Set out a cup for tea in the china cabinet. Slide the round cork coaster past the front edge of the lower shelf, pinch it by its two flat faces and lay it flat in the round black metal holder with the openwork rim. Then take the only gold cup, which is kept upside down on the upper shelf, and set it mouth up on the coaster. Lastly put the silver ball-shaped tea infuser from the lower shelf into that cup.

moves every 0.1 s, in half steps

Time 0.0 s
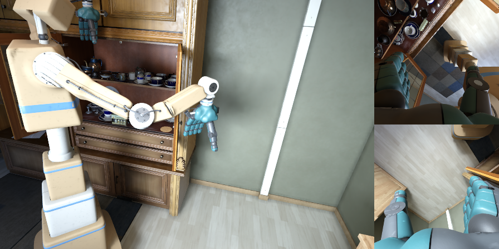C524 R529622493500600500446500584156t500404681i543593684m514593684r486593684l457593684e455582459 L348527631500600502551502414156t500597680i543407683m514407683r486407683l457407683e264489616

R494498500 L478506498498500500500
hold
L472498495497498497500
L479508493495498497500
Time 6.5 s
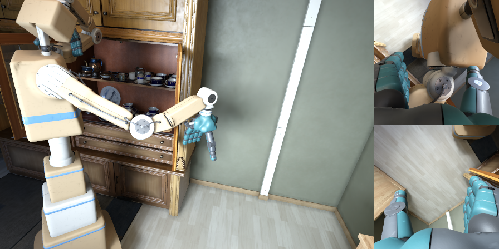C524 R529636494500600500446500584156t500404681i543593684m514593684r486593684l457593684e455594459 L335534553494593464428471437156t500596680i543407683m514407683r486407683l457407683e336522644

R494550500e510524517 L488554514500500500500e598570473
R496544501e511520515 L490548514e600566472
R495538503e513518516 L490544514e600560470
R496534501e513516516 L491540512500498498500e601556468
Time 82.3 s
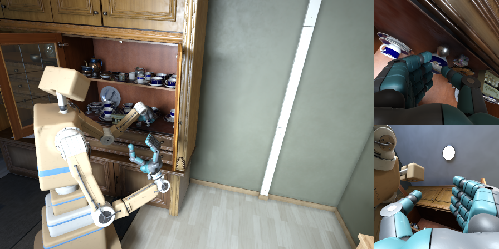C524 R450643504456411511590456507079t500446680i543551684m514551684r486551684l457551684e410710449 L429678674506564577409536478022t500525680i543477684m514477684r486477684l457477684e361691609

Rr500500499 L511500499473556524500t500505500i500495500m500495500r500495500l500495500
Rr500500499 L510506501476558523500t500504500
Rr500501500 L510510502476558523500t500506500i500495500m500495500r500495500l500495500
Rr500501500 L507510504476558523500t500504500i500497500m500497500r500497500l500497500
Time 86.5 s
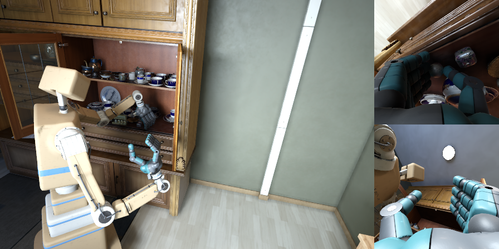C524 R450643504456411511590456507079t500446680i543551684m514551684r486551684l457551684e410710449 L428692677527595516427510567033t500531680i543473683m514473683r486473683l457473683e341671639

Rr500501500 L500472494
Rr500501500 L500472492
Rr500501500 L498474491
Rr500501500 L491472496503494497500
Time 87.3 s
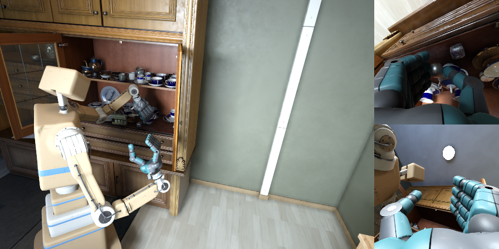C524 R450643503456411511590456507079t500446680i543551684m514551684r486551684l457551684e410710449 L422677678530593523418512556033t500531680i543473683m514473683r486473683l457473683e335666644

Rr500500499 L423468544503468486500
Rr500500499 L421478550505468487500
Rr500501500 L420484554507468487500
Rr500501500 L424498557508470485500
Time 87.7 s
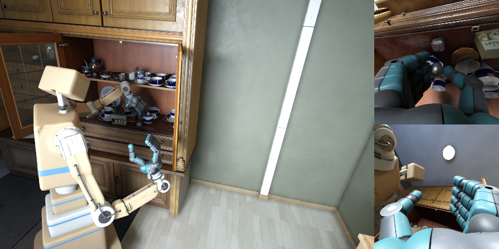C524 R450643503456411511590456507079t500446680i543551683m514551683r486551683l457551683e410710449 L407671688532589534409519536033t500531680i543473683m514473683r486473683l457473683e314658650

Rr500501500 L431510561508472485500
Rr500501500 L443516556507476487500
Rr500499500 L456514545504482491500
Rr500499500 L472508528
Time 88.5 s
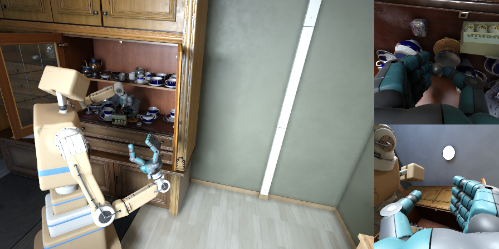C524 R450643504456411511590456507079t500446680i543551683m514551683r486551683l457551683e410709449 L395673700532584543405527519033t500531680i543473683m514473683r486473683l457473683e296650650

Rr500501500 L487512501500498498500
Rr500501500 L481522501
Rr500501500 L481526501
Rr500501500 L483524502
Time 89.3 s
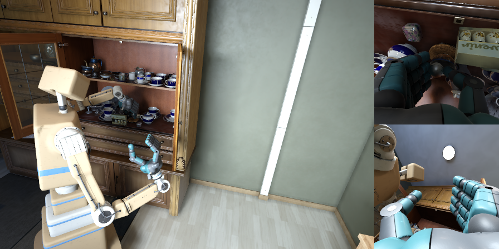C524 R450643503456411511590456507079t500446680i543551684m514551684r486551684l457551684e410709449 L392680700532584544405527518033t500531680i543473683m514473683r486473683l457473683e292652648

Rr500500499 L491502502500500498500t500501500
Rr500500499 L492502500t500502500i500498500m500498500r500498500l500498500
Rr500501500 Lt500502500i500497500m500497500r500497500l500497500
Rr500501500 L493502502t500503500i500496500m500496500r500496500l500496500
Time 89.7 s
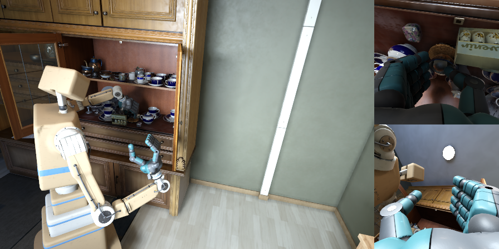C524 R450643503456411511590456507079t500446680i543551683m514551683r486551683l457551683e410709449 L392680700533584544406528518038t500533681i543470684m514470684r486470684l457470684e292652648

Rr500501500
Rr500501500
Rr500499500
Rr500499500
Rr500499500 Lt500501500
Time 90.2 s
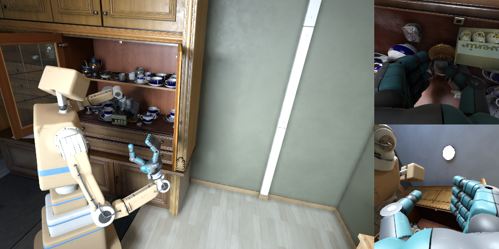C524 R450643504456411511590456507079t500446680i543551684m514551684r486551684l457551684e410709449 L392680700533584544406528518042t500535681i543467684m514467684r486467684l457467684e292652648

Rr500500499 Lt500501499
Rr500500499
Rr500500499 Lt500501499
Rr500501500
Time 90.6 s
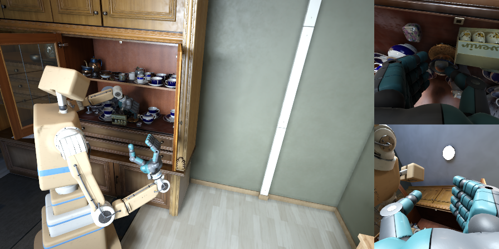C524 R450643504456411511590456507079t500446680i543551683m514551683r486551683l457551683e410709449 L392680700533584544406528518042t500536680i543467684m514467684r486467684l457467684e292652648

Rr500501500
Rr500501500 L493490502t500500501
Rr500501500 L491474502
Rr500500499 L490460499
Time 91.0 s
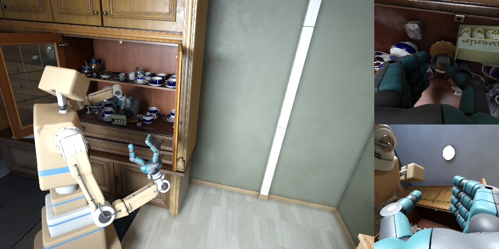C524 R450643504456411511590456507079t500446680i543551684m514551684r486551684l457551684e410710449 L392676700533584544406528518043t500536680i543467684m514467684r486467684l457467684e292650649

Rr500499500 L488456497500498500500
Rr500499500 L482454481504492499500
Rr500500499 L474452456507486498500
Rr500500499 L461458434509484498500
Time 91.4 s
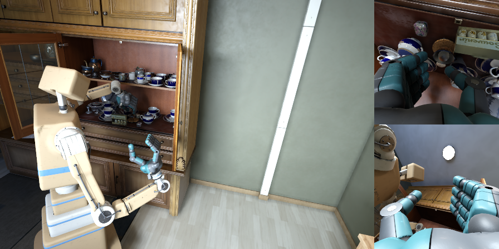C524 R450643504456411511590456507079t500446680i543551684m514551684r486551684l457551684e410710449 L390666693530582549405528513043t500536681i543467684m514467684r486467684l457467684e290642650

Rr500500499 L456464423509482496500
Rr500501500 L451474417511482497500
Rr500501500 L449478417512482495500
Rr500501500 L444484420512484495500
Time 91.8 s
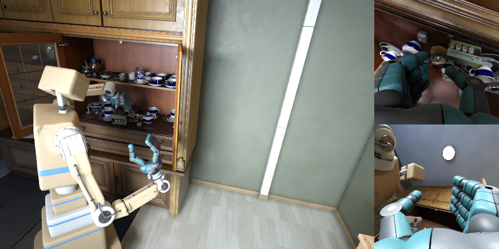C524 R450643503456411511590456507079t500446680i543551684m514551684r486551684l457551684e410710449 L383660674525577558405530502043t500536681i543467684m514467684r486467684l457467684e283630649

Rr500501500 L442486426512486495500
Rr500499500 L447488441510490494500
Rr500499500 L454492462506492493500
Rr500499500 L463494484
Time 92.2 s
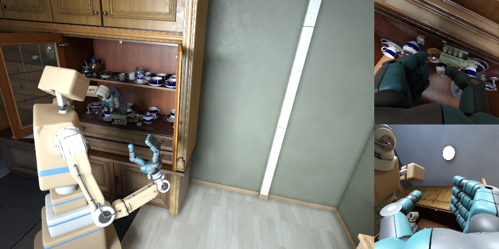C524 R450643503456411511590456507079t500446680i543551684m514551684r486551684l457551684e410710449 L377659660524572565406533498043t500536681i543467684m514467684r486467684l457467684e281625648

Rr500500499 L471498501500498498500
Rr500500499
Rr500500499
Rr500501500 L476496513
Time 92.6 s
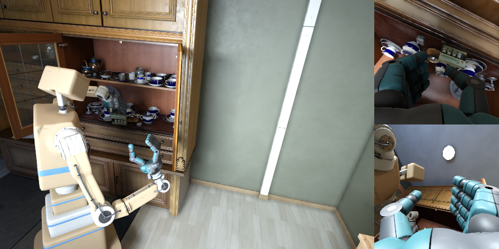C524 R450643504456411511590456507079t500446680i543551683m514551683r486551683l457551683e410710449 L377659660523572565406533497043t500536681i543467684m514467684r486467684l457467684e282625648

Rr500501500
Rr500501500
Rr500501500
Rr500500499
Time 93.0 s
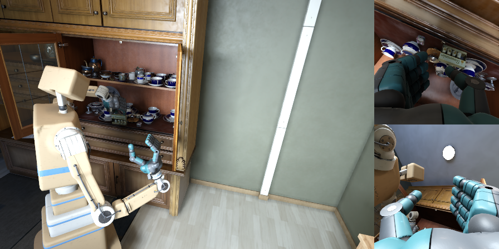C524 R450643503456411511590456507079t500446680i543551684m514551684r486551684l457551684e410709449 L377659660523573565406533497043t500536681i543467684m514467684r486467684l457467684e282625648

Rr500499500
Rr500499500
Rr500500499
Rr500500499
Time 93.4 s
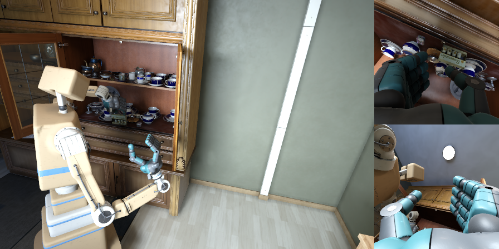C524 R450643503456411511590456507079t500446680i543551684m514551684r486551684l457551684e410709449 L377659660523573565406533497043t500536681i543467684m514467684r486467684l457467684e282625648

Rr500500499
Rr500501500
Rr500501500
Rr500501500
Rr500501500
Rr500499500
Rr500499500
Rr500499500
Rr500500499
Rr500500499
Rr500500499
Rr500501500
Rr500501500
Rr500501500
Rr500501500
Rr500500499
Rr500499500
Rr500499500
Rr500500499
Rr500500499
Rr500500499
done
